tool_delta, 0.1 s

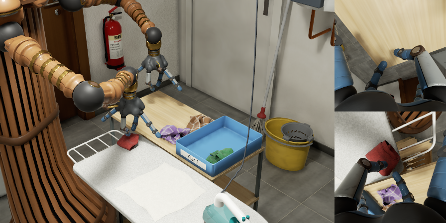R -193 1180 1795, -3 100 1, 43 0 90, 26, tips 0 -23 179, 146 0 158, 0 22 179, -144 0 160. L -86 1145 2161, 0 100 0, -50 0 -87, 34, tips 0 27 179, 146 0 157, 0 -27 179, -146 0 158. Base. Camera 2124, -1 52 86, 100 2 0

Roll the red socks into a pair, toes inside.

R500493501500500500501t500500500i500500500m500500500r497500498 L500500500500500500501i500500500m500500500r500500500 B500500500
